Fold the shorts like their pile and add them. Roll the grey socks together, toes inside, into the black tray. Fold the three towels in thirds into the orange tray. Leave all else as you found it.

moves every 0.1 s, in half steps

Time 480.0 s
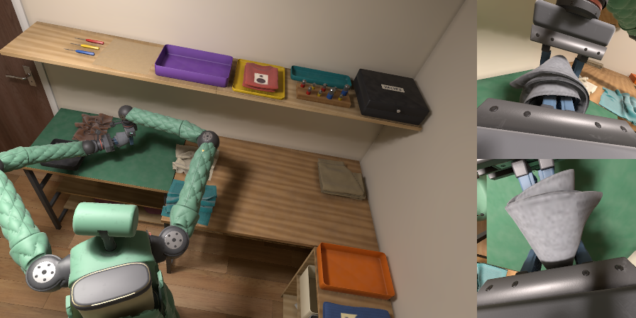C546 R387846594500600500453500588046e504783545 L382839592588498547547496412004e272784470

R500496498500500500493
R500496498500500500493
R499496496500500500493
R499496496500500500493
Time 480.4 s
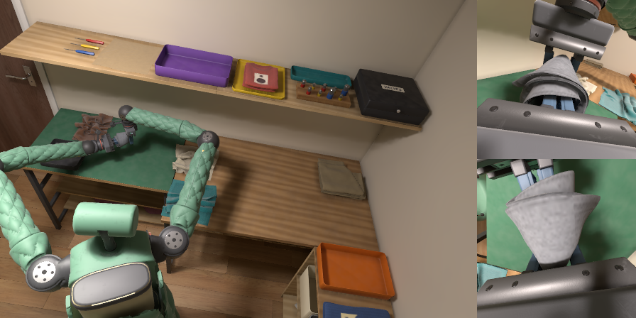C546 R387846594500600499453500588033e504783545 L382839592588498547547496412004e272784470

R499496496500500500493
hold
R499496496502500500493
Re485502503
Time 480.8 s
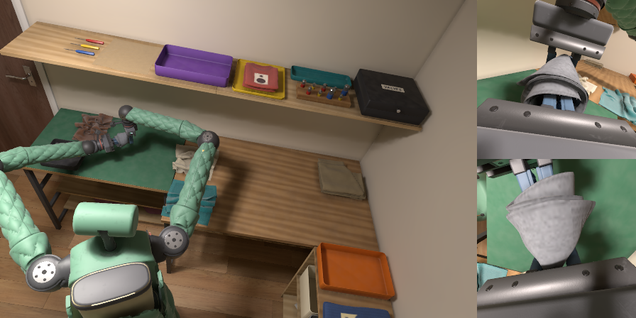C546 R387846594500600500453500588024e504783544 L382839591588498547547496412004e271784470

R499496496500498500493
R497496495
R497498495500500500493
hold
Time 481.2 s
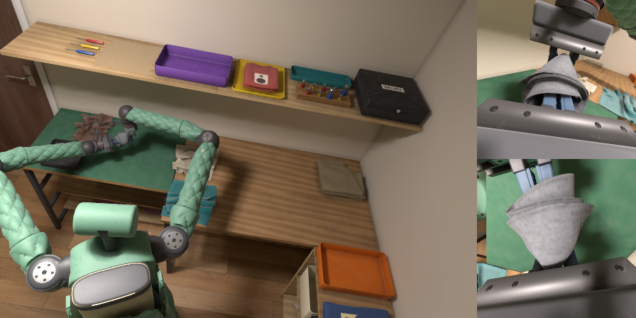C546 R387846594500600500453500588018e504782544 L382839591588498547547497412004e271784469

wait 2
R497496495500498500493
R497496495500498500504
R497498493500500500504
hold
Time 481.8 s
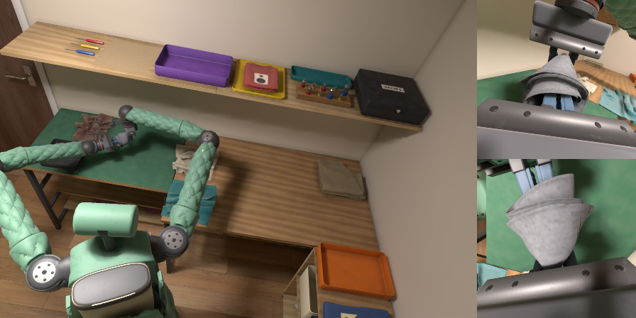C546 R387846594500600499453500588017e504783544 L382839591588498547547497412004e271784469

hold
R497496495
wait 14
L502496500502498500510
L502496500502498500506
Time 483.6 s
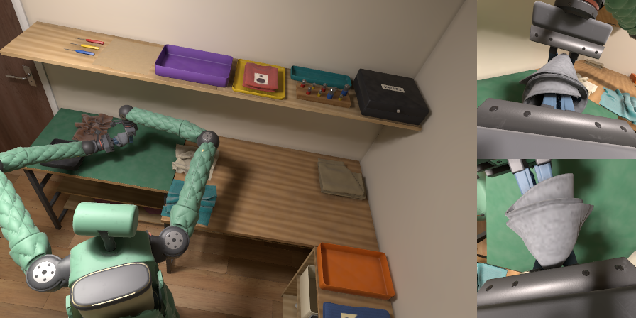C546 R387846594500600499453500588017e504783544 L382839591588498547547497412004e271784469

L502496498500500500500
hold
R499496496500500500504
hold
R497498495
L502498500
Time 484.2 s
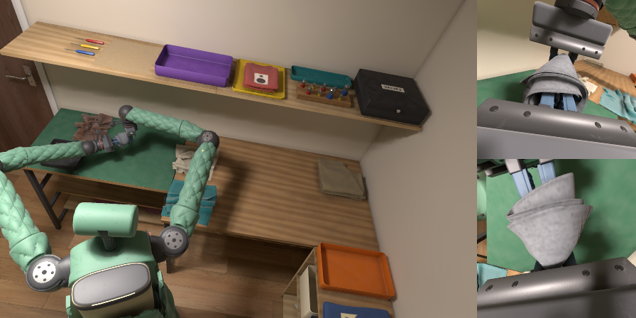C546 R387846594500600499453501588015e504783544 L382839591588498547547497412009e271784469

hold
L502496498
L500496498
L499496496
L497496495
L495498495
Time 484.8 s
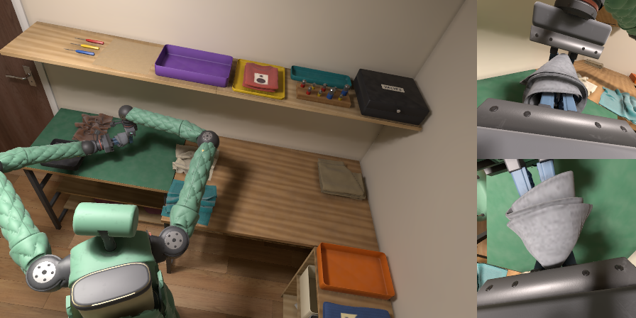C546 R387846594500600499453501588015e504783544 L382839591588498547547497412009e271784469

L493498495
L491496494
R500496498502500500504 L491496494
L491498492
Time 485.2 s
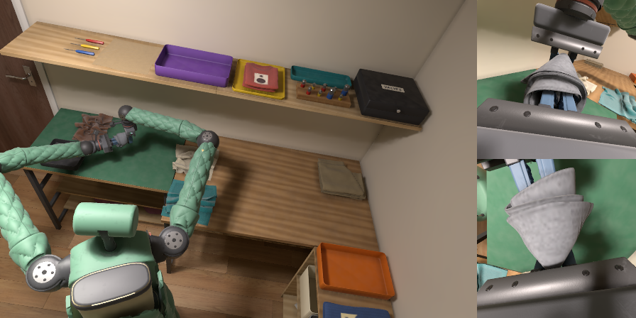C546 R387846594500600500453500588014e504782544 L380839590588498547547497412009e270784468

L493498493e499518506
L495496495e495526505
Le497524506
L496498497
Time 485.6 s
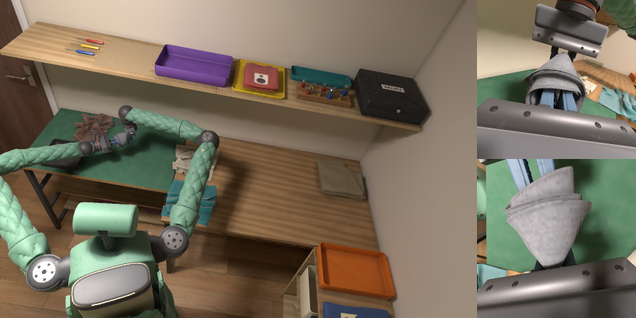C546 R387846594500600500453500588014e504782544 L379839590588498547547497412010e268787467

hold
hold
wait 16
L497496495
L493498495
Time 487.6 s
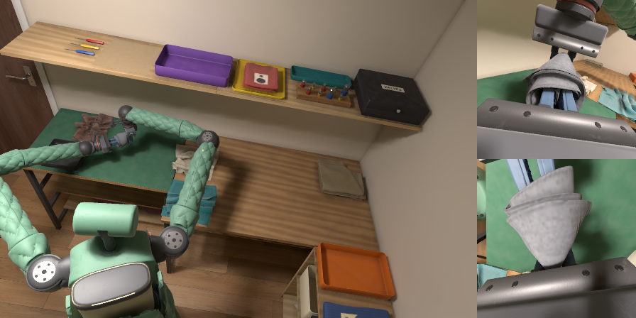C546 R387846594500600500453500588014e504782544 L379839590588498547547497412010e267787467

L491498492
L489496492
L489496492
L489498492
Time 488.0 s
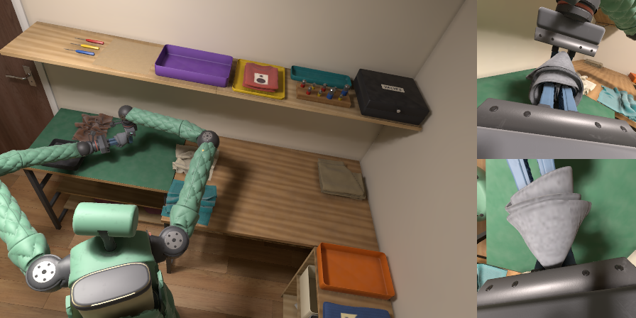C546 R387846594500600500453500588014e504782544 L376839588588498547547497412010e266787465

L488498490
L486498489
L484498489
L484498489
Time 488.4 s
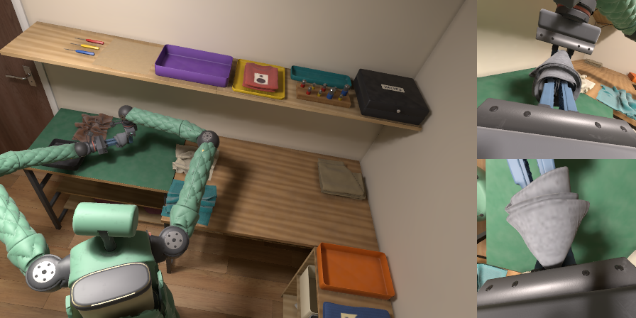C546 R387846594500600500453500588014e504782544 L373839587588498547547497412010e264786463

L482498488
L482498488
L480496486
L476496485
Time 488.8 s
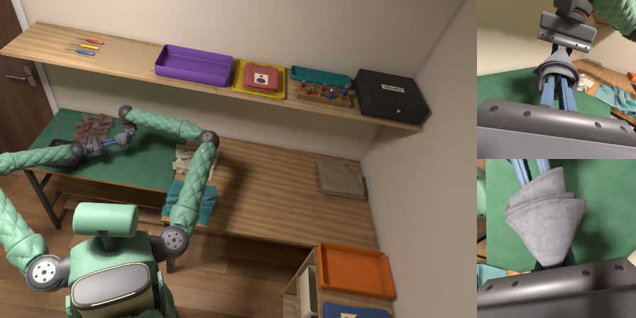C546 R387846594500600500453500588014e504782544 L369839584588498547547497412010e262786460

L474498485
L475498483
L473496483
L471496482
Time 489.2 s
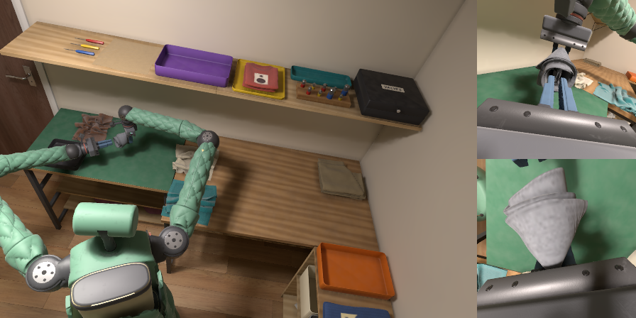C546 R387846594500600500453500588014e504782544 L363839581588498547547497412010e258786456

L473498483e487520492
L476498485e485526491
L482498488
L491496492
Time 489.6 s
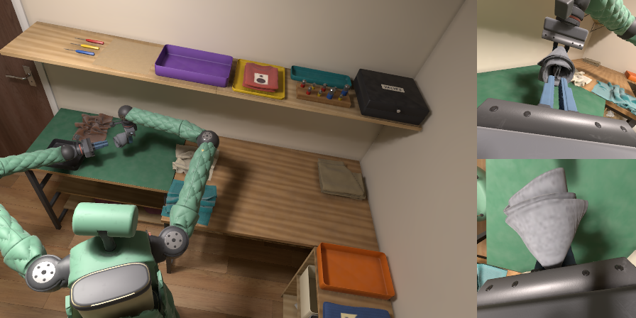C546 R387846594500600500453500588014e504782544 L358840579588498547547497412010e254788451

L497498495
hold
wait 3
L502496500
hold
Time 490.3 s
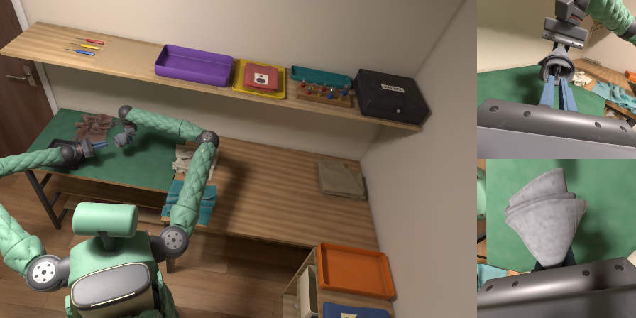C546 R387846594500600500453500588014e504782544 L358840579588498547547497412010e254788451

hold
hold
L498494500500498500500
L488484508497494495500
L471468523490488488500
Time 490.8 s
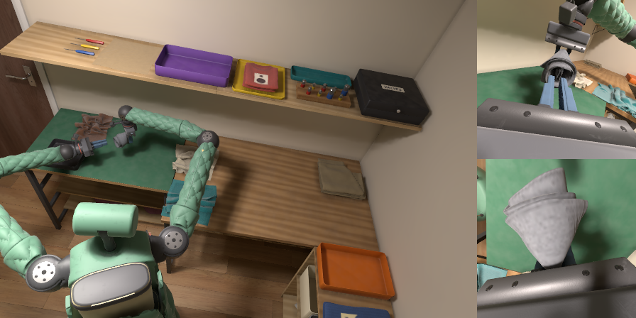C546 R387846594500600500453500588014e504782544 L356837580587497550550494413010e253788450

L448450541484480479500e498508500
L423432555478474467500e493508493
L401416559471470458500e488512488
L383408561468468451500e483514481
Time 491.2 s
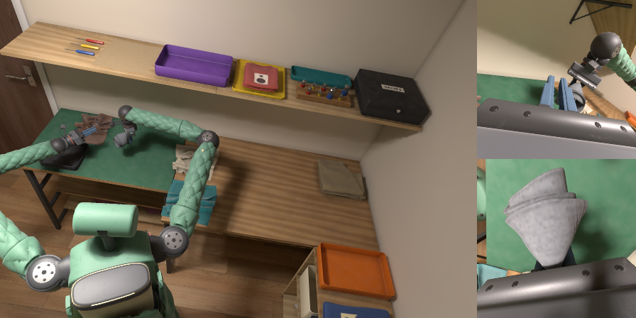C546 R387846594500600500453500588014e504782544 L337822593572487568560464429010e250788446

L372408555470466445500e483516481
L363412548470468442500e484516479
L358416539471472440500e484516479
L367424526474476442500e485516481
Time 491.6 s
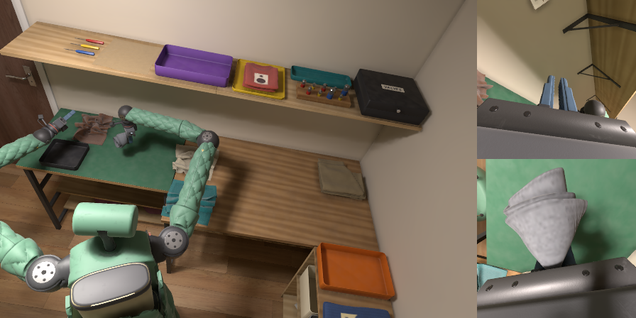C546 R387846594500600500453500588014e504782544 L308804603548478585548426454010e245790438

L387438515479480449500e488514486
L411454508485486459500e493514493
L436466504492490468500e498510500
R502498498 L467480500495494483500e502508509
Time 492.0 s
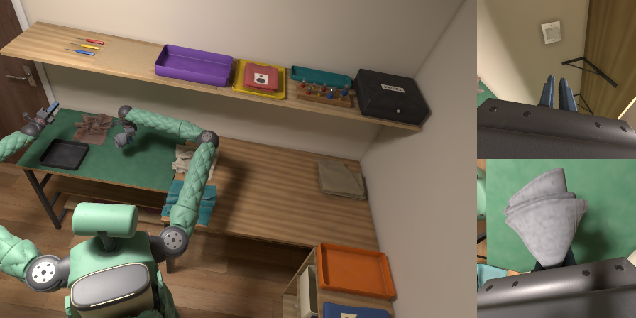C546 R387846594500600500453500588014e504782544 L290796605533476591529411466010e242791432

hold
L502496498
hold
hold
hold
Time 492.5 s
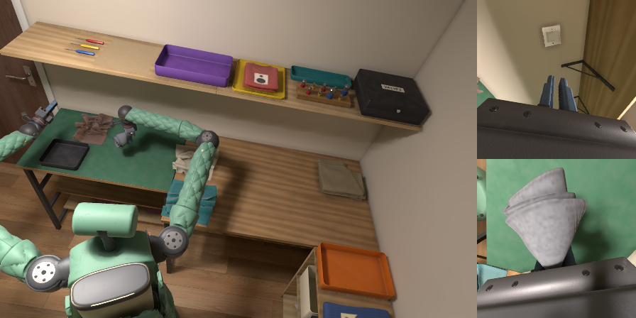C546 R387846594500600500453500588014e504782544 L289795605532476592528410466010e242791431

hold
L509496498
hold
hold
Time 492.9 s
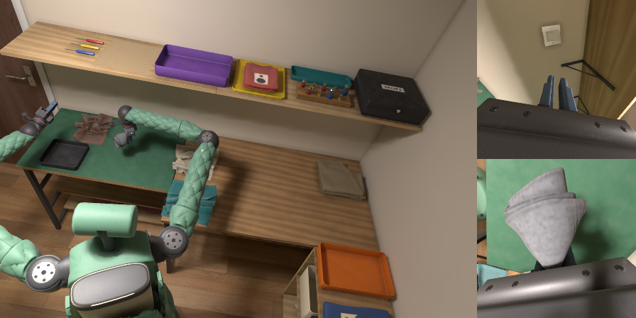C546 R387846594500600500453500588014e504782544 L289795605532476591528410466010e242791432

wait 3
L504494499500500498500
L506488501503500496500
L506482503505500495500
L507474505506500491500
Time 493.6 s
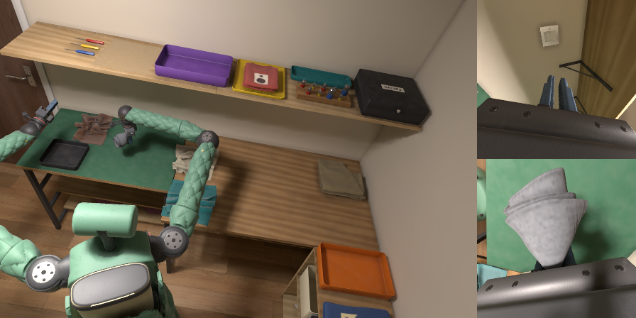C546 R387846594500600500453500588014e504782544 L290794606532473591526410465010e242792433

L507468507507498487500e514504531
L506460509509498485500e516502534
L504452511512498482500e517506538
L501448514514496478500e521510543
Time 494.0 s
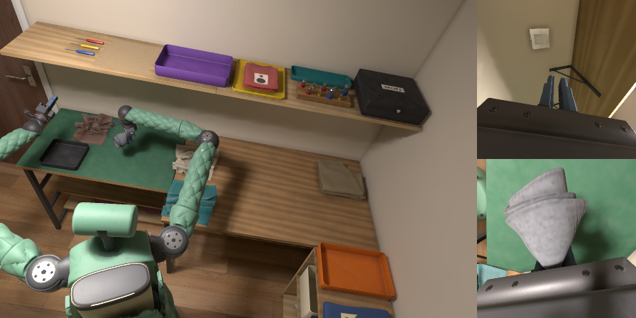C546 R387846594500600500453500588014e504782544 L290786608527464589516410459010e244791436

L499446516515494474500e522512545
L495442515517494473500e524512547
L489438514518492469500e525512550
L485442515518490467500e527514550
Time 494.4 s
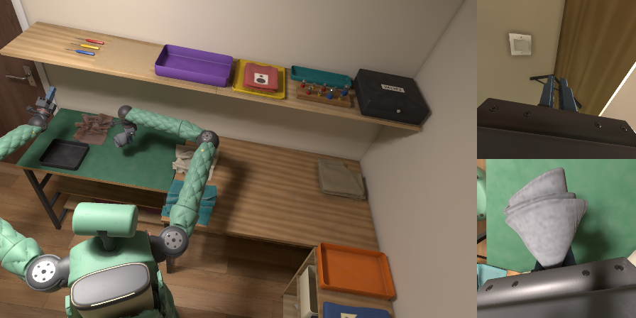C546 R387846594500600500453500588014e504782544 L289776612517451586502413450010e247792442

L481444517519486463500e531514553
L475450516518484461500e534514557
L469452514516482456500e536516558
L461462513517480454500e538518558
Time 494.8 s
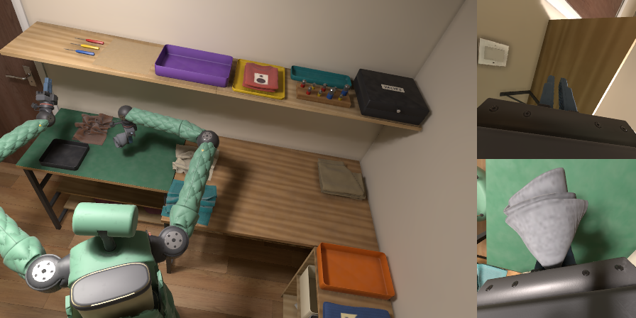C546 R387847594500600500453500588014e504782544 L283765616492439579484423439010e253793451

L457476510515478452500e540520560
L453490510512474449500e543522563
L452502507508472449500e544520559
L449516503504472446500e543520555
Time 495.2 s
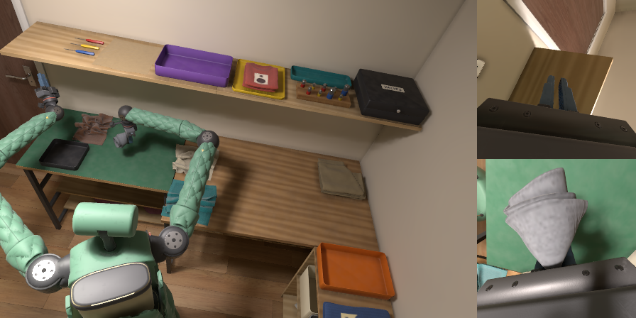C546 R387847594500600500453500588014e504782544 L272762619452443567469440427010e259795460

L445526498502474443500e541518552
L440536493501474439500e538516546
L435540488499476439500e532512536
L432542483502480437500e527510531
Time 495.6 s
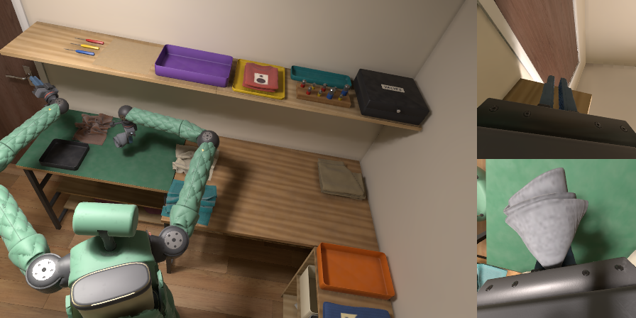C546 R387846594500600500453500588014e504782544 L259770618422471555460456420010e264796467

L429544478504482434500e522506524
L429542475505482432500e517500515
L438538470506484434500e512498510
L445538467509484432500e510498510
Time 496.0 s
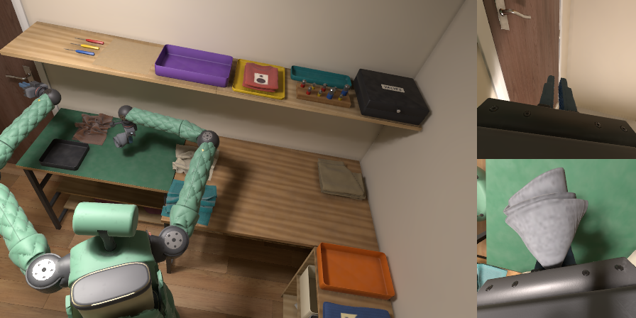C546 R387846594500600500453500588014e504782544 L244779613411512544455481413010e265795467

L457540470508484436500e512498510
L469542470508484436500e511500508
L479548470506484438500e510502510
L489552470501486439500e510504512
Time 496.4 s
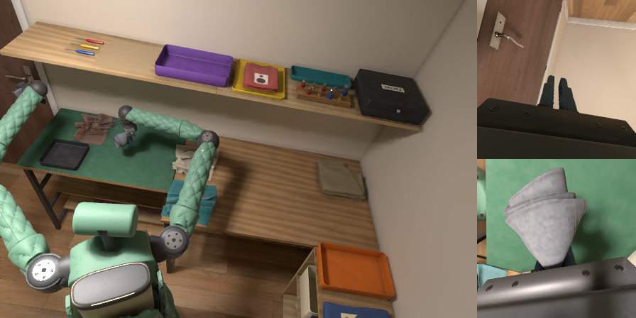C546 R387847594500600500453500588014e504782544 L236790607421550535463506407010e264793465

L498556469497488442500e510506512
L504562468492488446500e512510514
L510566469489490451500e512512514
L514568468486492453500e510514512
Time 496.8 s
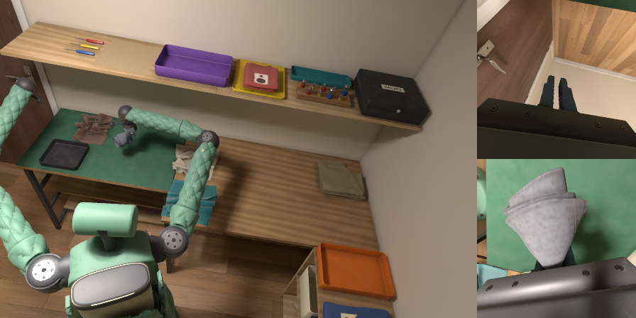C546 R387846594500600500453500588014e504782544 L236802602441576527474514404010e263793464

L518566467486494455500e508516512
L518560467485494459500e511516516
L520554467485496461500e512518521
L522548470487496463500e512518521
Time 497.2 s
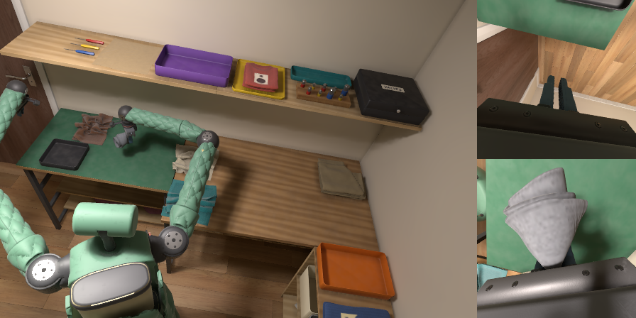C546 R387847594500600500453500588014e504782544 L240818594472595514484510402010e261795462

L522540471488496465500e513516519
L521534473488498467500e516516523
L521528473489498470500e514516523
L521522475491498474500e514514523
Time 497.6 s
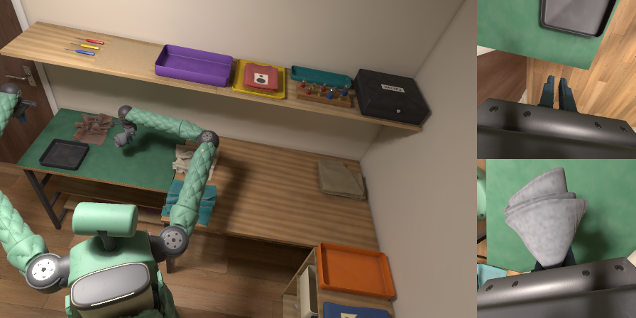C546 R387846594500600500453500588014e504782544 L244827589496600505488505401010e260797462

L518516479492498476500e515514519
L517510483494500478500e516512521
L515508483493500480500e518512524
L513506486495498485500e518512522
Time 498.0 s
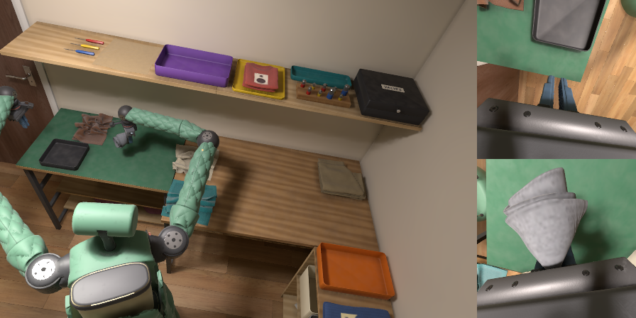C546 R387846594500600500453500588014e504782544 L248830585512599500489502401010e259798461

L510504488496498487500e518512526
L508500491498500489500e520510526
L505500493499500494500
L505498495499500496500
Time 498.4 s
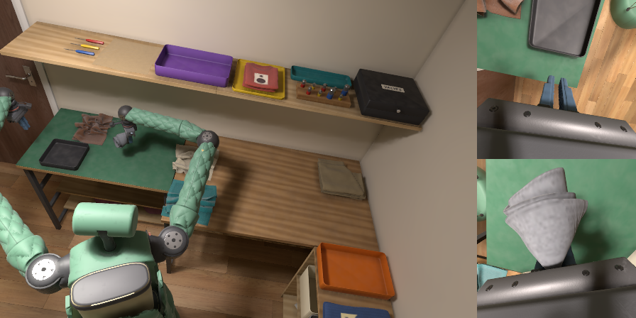C546 R387846594500600500453500588014e504782544 L249831584520598498490500401010e258799460

hold
hold
hold
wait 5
R496496497500502500500
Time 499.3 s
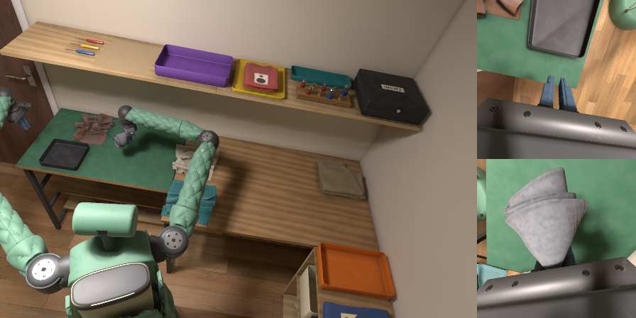C546 R386846594500600500454500589014e504782544 L249831584521598498490500401010e259799461

R491496496498506502500
R478496496497512504500
R469496494499518504500
R459494492499522504500e449502511
